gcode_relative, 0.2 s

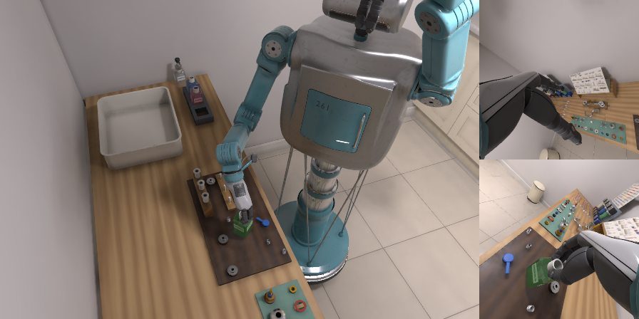R 434 -160 134, 0 0 -100, 70 71 0, 19, tips 15 30 124, 24 63 125, 7 65 125. L 416 60 867, 19 0 -98, -98 0 -19, 96, tips 15 12 123, 21 -106 124, 4 -106 125. Base. Camera 1007 134 1133, -59 -31 -75, -47 88 0

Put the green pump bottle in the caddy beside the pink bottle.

T1 G91 G1 X-24.4 Y-24.7 Z25.8 A0.0 B-0.1 C-2.3 S4.1
T1 M100 (thumb) 0.2 2.5 -0.2
T1 M100 (index) -0.1 -1.6 0.5
T1 M100 (middle) -0.7 -1.9 -0.1
